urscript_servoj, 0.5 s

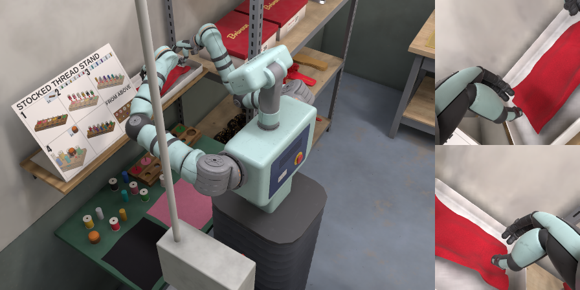R joints 53 16 11 100 62 -124 57, 581 -217 495, 24 21 -95, 97 0 25, 31, tips 12 17 105, 18 61 105, 3 61 106. L joints 91 22 -56 77 82 -109 100, 564 -40 495, 11 0 -99, -99 2 -11, 22, tips 12 -22 105, 18 -56 105, 3 -56 105. Torso joints 400. Base. Camera -525 885 1544, 45 -55 -71, -79 -62 -2
servoj([0.9299, 0.2783, 0.1913, 1.7447, 1.0899, -2.1673, 0.9925]) # right
rq_move(157) # right
set_thumb([0.012, 0.017, 0.105]) # right
set_index([0.018, 0.061, 0.105]) # right
set_middle([0.003, 0.061, 0.106]) # right
servoj([1.5871, 0.3832, -0.9742, 1.3435, 1.4385, -1.9096, 1.7485]) # left
rq_move(186) # left
set_thumb([0.012, -0.022, 0.105]) # left
set_index([0.018, -0.056, 0.105]) # left
set_middle([0.003, -0.056, 0.105]) # left
set_torso([0.400])
set_base([0.000, 0.000, 0.0000])

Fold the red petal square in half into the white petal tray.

servoj([0.8702, 0.2736, 0.1707, 1.7988, 1.0943, -2.2597, 1.0286]) # right
rq_move(153) # right
set_thumb([0.013, 0.017, 0.105]) # right
set_index([0.018, 0.062, 0.105]) # right
servoj([1.5590, 0.3739, -0.9871, 1.3580, 1.5670, -1.9848, 1.8248]) # left
rq_move(185) # left
set_thumb([0.013, -0.022, 0.105]) # left
set_index([0.018, -0.057, 0.105]) # left
set_middle([0.003, -0.057, 0.105]) # left
